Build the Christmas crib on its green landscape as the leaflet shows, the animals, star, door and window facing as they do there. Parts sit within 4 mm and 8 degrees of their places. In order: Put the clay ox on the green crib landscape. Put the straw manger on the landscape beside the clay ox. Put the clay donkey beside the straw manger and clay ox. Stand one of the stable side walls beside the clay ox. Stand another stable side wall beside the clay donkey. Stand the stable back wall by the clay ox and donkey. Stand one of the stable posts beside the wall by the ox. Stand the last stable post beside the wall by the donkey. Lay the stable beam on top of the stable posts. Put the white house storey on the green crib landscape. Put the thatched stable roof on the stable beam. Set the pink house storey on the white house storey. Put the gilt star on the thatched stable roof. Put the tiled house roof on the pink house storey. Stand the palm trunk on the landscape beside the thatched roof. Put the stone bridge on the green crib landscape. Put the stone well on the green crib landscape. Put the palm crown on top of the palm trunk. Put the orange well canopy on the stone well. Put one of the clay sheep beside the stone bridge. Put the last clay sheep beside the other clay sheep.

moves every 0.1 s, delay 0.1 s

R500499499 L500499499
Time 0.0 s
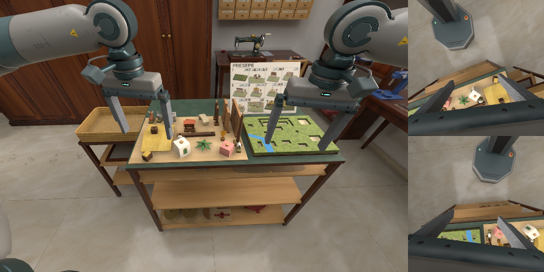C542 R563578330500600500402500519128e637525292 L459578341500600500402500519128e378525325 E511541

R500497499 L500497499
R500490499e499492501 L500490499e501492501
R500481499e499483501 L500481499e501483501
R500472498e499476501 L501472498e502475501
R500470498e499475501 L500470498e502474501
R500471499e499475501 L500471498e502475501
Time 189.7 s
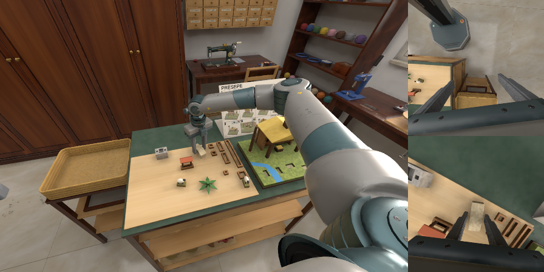C542 R495655396500600500582500557034e571561366 L384577284500600500411500454128e342530213 E473541

hold
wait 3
R505488498500498500500
R511478495500495500500
R526471489500489500500
R541471483500484500500
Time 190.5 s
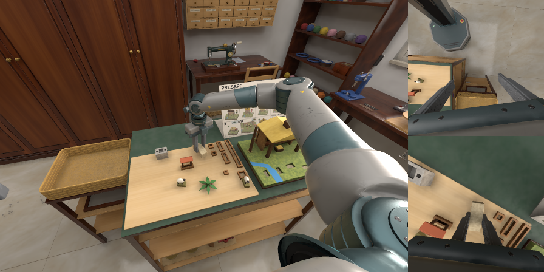C542 R497650395500600500580500560033e576558365 L384577284500600500411500454128e342530213 E473541

R553476479500480500500
R557482477499477500500
R558487476499476499500e554492480
R558491476499476499500e554494476
R558493476499477499500e553496473
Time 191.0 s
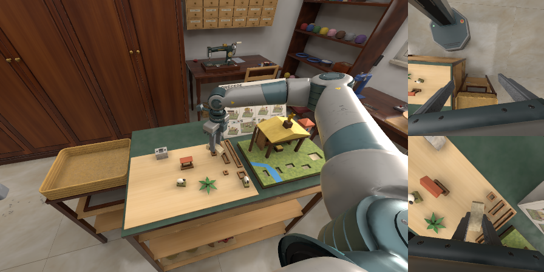C542 R519642387500600501557499582033e600554357 L384577284500600500411500454128e342530213 E473541

R558496476499477500500e552499471
R558498476499477500500e550500468
R558499476500476500500
R558500476500476499500
R557501476500477499500
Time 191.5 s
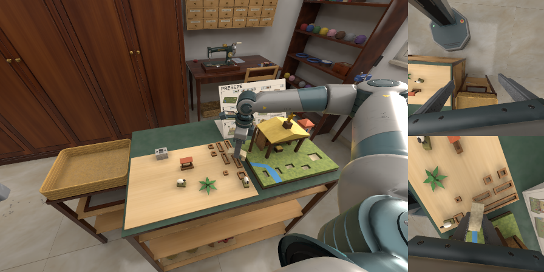C542 R545641377500600501524499597033e623554341 L384578284500600500411500454128e342531213 E473541

R557503476499477499500
R557505476499477500500
R557507476499477500500
R554510477500478500500
R544513482500482499500
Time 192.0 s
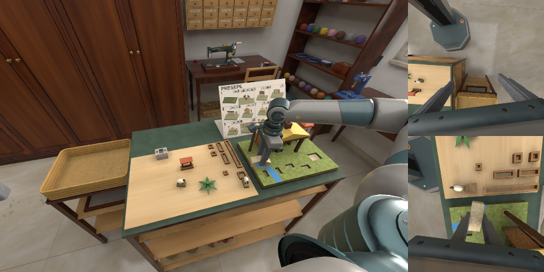C542 R570644367500600500489500599033e642556321 L384578284500600500411500454128e342531214 E473541

R531515487500487499500
R516511493
hold
hold
hold
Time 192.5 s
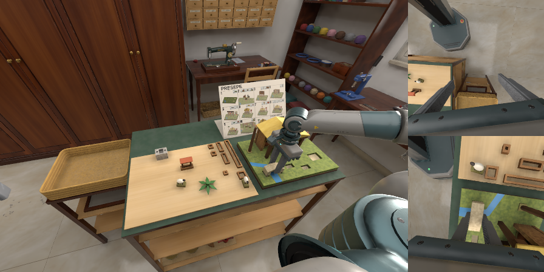C542 R580649363500600500475500597033e646557314 L384578284500600500411500454128e342531214 E473541

R500499498
hold
hold
hold
R500500499500499500500
R500501499
